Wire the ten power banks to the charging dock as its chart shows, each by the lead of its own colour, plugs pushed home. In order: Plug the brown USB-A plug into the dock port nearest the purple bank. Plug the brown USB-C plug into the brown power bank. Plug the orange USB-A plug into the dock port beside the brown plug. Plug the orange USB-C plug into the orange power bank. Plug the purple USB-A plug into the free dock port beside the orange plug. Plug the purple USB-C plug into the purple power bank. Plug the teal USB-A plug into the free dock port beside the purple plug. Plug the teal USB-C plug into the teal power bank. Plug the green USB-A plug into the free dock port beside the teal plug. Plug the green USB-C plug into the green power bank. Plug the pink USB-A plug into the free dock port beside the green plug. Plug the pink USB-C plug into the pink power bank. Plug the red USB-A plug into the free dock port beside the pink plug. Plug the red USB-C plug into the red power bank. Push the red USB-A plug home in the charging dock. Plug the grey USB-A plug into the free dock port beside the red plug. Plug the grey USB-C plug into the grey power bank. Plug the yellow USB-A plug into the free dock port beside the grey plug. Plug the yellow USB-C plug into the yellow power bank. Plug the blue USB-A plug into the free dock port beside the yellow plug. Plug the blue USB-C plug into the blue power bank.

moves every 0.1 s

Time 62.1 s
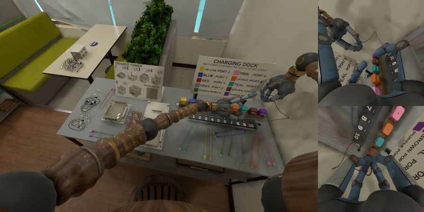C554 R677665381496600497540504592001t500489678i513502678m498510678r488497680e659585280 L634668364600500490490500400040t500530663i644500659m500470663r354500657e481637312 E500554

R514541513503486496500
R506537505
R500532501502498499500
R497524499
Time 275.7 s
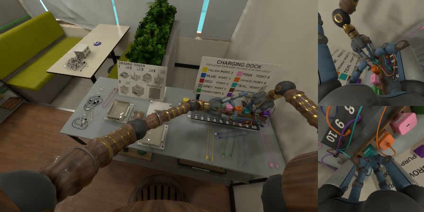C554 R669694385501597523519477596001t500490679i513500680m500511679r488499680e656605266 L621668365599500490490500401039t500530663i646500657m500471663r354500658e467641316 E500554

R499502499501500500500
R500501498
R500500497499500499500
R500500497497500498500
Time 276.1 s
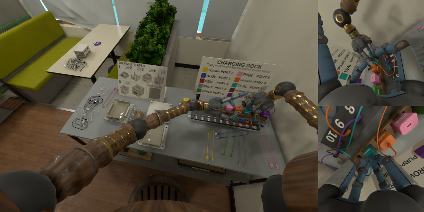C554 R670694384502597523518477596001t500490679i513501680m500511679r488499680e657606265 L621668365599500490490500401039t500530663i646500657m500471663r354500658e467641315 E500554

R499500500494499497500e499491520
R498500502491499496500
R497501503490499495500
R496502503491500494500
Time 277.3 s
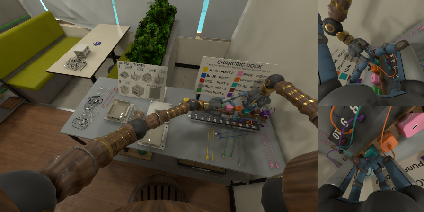C554 R670694386512599506516492598001t500490679i513501680m500511679r488499680e655599280 L622668365599500490490500401039t500530663i646500657m500471663r354500658e468641316 E500554

R499507498
R499508498
R499509499
R499508499
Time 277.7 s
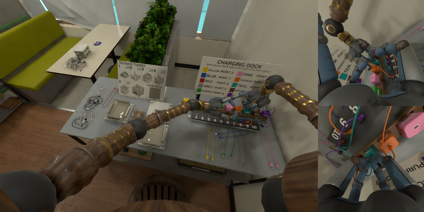C554 R670695386511599506516492598001t500490679i513500680m500511679r488499680e655600280 L622668365599500490490500401039t500530663i646500657m500471663r354500658e468641316 E500554

hold
R498503499
R498501499
R499500499
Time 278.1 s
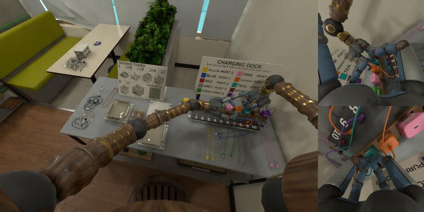C554 R670695386511599506516492598001t500490679i513500680m500511679r488499680e655600280 L622668365599500490490500401039t500530663i646500657m500471663r354500658e467641316 E500554

hold
hold
R498500498m500484490 L493500496504502503500t500497500m500503500
Rt500502496i491500493m500494494r508501493 L487502492508504507500t500495500m500505500
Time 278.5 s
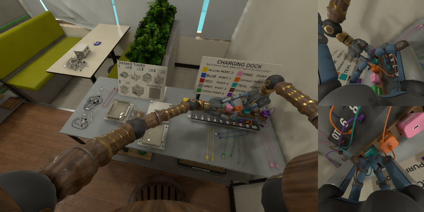C554 R669695386511599506516492598001t500490679i513501680m500511679r488499680e654600279 L621668364599502488488502401039t500529663i646500657m500471663r354500658e466641316 E500554

R498499499t500487500i511499498m500513499r489501497 L478504487513508511500t500495500m500505500
R498497499t500475500i520499499m500525500r477501501 L471507482518511515500t500495500m500505500
R499491499t500479501i525500500m500526501r475501501 L468507480521513517500t500496497i498500502m500506496r501500500
R499486498t500483501i524500501r477500501e501492504 L469506478522516518500t500498500i500500501m500502500r500500499
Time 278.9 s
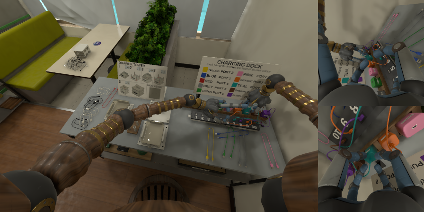C554 R669693385511599506516492598045t500468679i532500678m500533678r468500679e655599279 L608673356593529477470525408024t500522662i645500658m500478661r356500659e451635326 E500554

R499478498t500493500i518500500r484500499e503488503 L471505477523517518500t500497498i498500501m500505497r500501500e485453536
R500469498t500496500i512500500e504485502 L473504477523518516500t500494497i494500505m500509495r505500504e492451534
R499459497r499500500e506482499 L475503477522520515500t500499500i500500499m500501500r499500500e500453528
R498451494i498500501r504500501e508477497 L477500477522521515500t500502502i503500497m500497503
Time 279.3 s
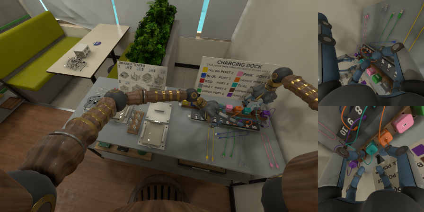C554 R669679385511599506516492598056t500463679i547500678m500538678r457500678e658593277 L597676346576558470441543432016t500519661i639500664m500483660r356500659e444616340 E500554

R497443491i493500501r506500501e509473494 L479498476522521515500t500504503i508500493
R496438487i492500500r504500500e509472491 L481496474522521514500
R493436486500499501500i494500500e508471491 L484493473522522514500r499500499
R488438486500498502500e506473494 L486491472521523514500m500499500
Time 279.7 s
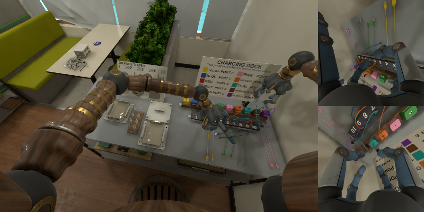C554 R668656380511599507515491598056t500462679i539500679m500538678r462500679e663580270 L589676337556578472419546465023t500522663i643500660m500479663r355500659e448595348 E500554

R477443490500496504500e504477496 L489489471520524514500i504500496
R466449494501494506500e502483501 L491487471520524515500r498500498
R457453497501492508500e501485502 L493484469519524516500
R453455498501490509500e500486504 L496480468518523517500i504500496
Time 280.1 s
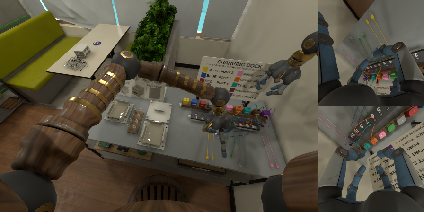C554 R654633378503600509507490599056t500462679i538500679m500538678r462500679e664570267 L584671325530594483406532508024t500522663i643500660m500478663r356500659e463574349 E500554

R451455498502490509500 L499478466516522518500i503500497
R451455498502490509500 L502476467514520517500
R451455498502489509500 L502481473510516514500e547476479
R450455499502489509500 L502487482506510510500i503500497e534485483
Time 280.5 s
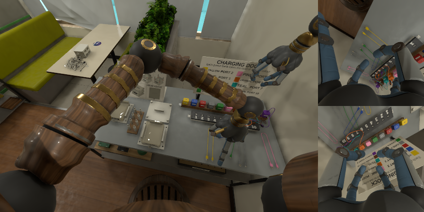C554 R630612378488599512491486599056t500462679i538500679m500538678r462500679e664566269 L583664313503600499409503541024t500522663i642500661m500478663r356500659e484561342 E500554

R449456500502490508500 L500493491503505506500
R449457500502490508500
R449455500502489509500e494491518 L499497499500500500500i503500497
R450455499502489509500e494490518
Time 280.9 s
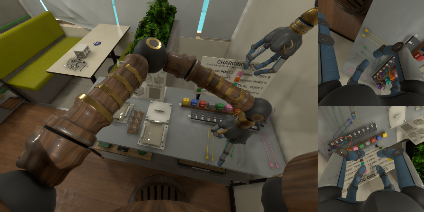C554 R609593377475596513478482596056t500462679i538500679m500538678r462500679e662560275 L583662311500600500410500544024t500522663i641500662m500478663r356500659e488558340 E500554

R451454498503490509500e492491522 Li503500497
R451454498503490509500e491491523 Li503500497
R451456498502490509500e489489525 Li503500497
R451455499502490509500e488490526 Li503500497
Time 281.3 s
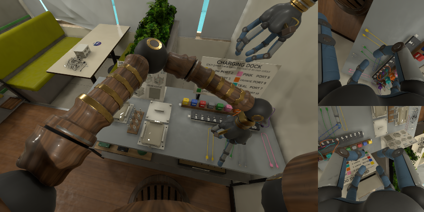C554 R588574377463592512467475591056t500462679i538500679m500538678r462500679e659554284 L583662311500600500410500544024t500522663i638500664m500478663r356500659e488558340 E500554

R450454499503490509500e487490526 Li503500497
R450454499503490509500e485490528 Li504500496
R450455498502490509500e483489529
R450455498502490510500e482490529 Li506500495
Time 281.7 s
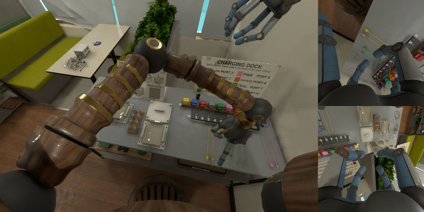C554 R567554377450586508458467585056t500462679i538500679m500538678r462500679e652548295 L583662311500600500410500544024t500522663i637500666m500478663r356500659e489558340 E500554

R450454499503491510500e481490528
R450454499503492509500e479488528
R451454498503492509500e476488530 Li505500496
R451455498503492510500e475491530 L499499499i505500496
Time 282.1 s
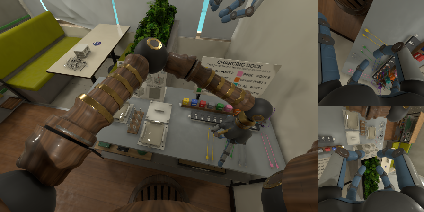C554 R546534376439579505452458577056t500462679i538500679m500538678r462500679e643541307 L584662311500600500410500544024t500522663i640500663m500478663r356500659e489558339 E500554

R451456499502492510500e474489528 Li505500496
R455459499502493509500e474490526 Li505500496
R465468499502495507500e480494519
R477479498502497505500e487497512
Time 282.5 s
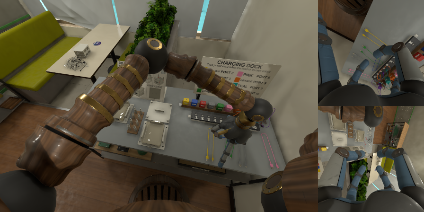C554 R529519376431572501450451572056t500462679i538500679m500538678r462500679e633535317 L584662311500600500410500544024t500522663i644500659m500478663r356500659e489558339 E500554

R489489498501498503500e494500506 Li502500498
R496496498
R498499499500500501500
hold
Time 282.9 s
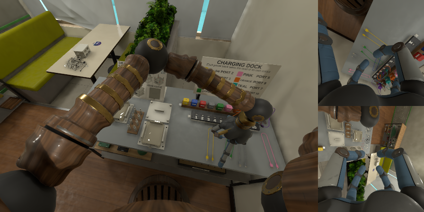C554 R528517376429571500450450571056t500462679i538500679m500538678r462500679e631535319 L584662311500600500410500544024t500522663i644500659m500478663r356500659e489558339 E500554

hold
hold
L498499499
R497500498
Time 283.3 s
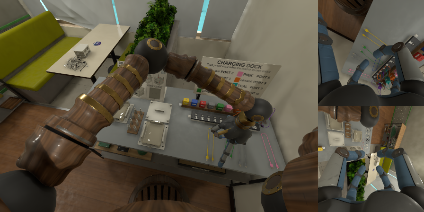C554 R528518376429571500450450571056t500462679i538500679m500538678r462500679e632535319 L584662311500600500410500544024t500522663i644500659m500478663r356500659e489558339 E500554

hold
hold
R499499498
hold
B499497500
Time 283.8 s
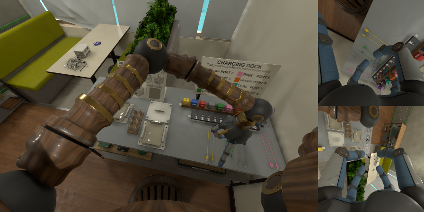C554 R527518376429571500450450571056t500462679i538500679m500538678r462500679e632535319 L584662311500600500410500544024t500522663i644500659m500478663r356500659e489558339 E500554

B497488499
B495476498
B494467497
L504501498 B492462497
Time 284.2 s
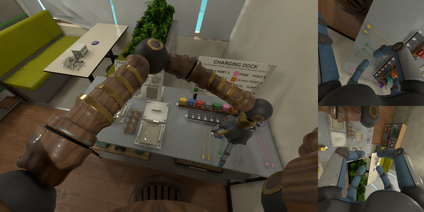C554 R528518376430571500450450571056t500462679i538500679m500538678r462500679e634535318 L585662311500600500410500544024t500522663i644500659m500478663r356500659e492558339 E500554

B492463497
B494470497
B496482498
hold
